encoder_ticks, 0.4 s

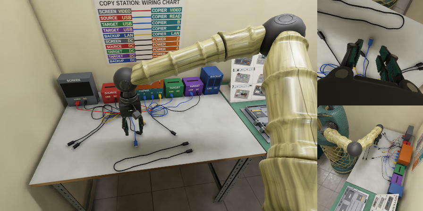R joints 116 37 65 121 -73 -73 -97, 592 -66 908, -7 1 -100, 13 99 0, 47. Torso joints 555. Base. Head -18 40. Camera 131 -27 1413, 73 -24 -64, -31 -95 0
3365,2467,2784,3420,1223,1221,950,47,555,0,0,2048,1839,2503

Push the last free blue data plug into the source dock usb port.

3317,2456,2755,3405,1167,1258,954,26,554,0,0,2048,1840,2503
